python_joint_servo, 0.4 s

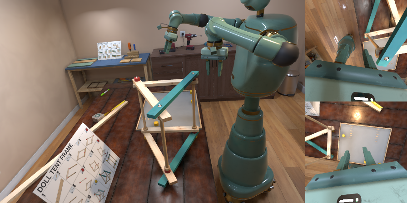R joints 106 4 -87 59 -123 100 4, 581 12 467, 35 13 -93, 35 -94 0, 40. L joints 125 80 -101 116 -127 138 50, 328 401 445, 0 0 -100, 91 -42 0, 43. Torso joints 546. Base. Camera 466 1345 825, 16 -86 -48, -99 -12 -12
right.servo_j([1.843, 0.066, -1.512, 1.022, -2.150, 1.748, 0.078])
right.gripper.move(0.040)
left.servo_j([2.186, 1.401, -1.768, 2.023, -2.216, 2.402, 0.879])
left.gripper.move(0.043)
torso.move(0.546)
base.move(0.000, 0.000, 0.000)

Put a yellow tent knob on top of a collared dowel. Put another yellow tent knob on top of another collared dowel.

right.servo_j([1.843, 0.060, -1.513, 1.014, -2.149, 1.748, 0.075])
left.servo_j([2.185, 1.402, -1.769, 2.020, -2.216, 2.400, 0.876])
base.move(-0.023, -0.052, 0.000)
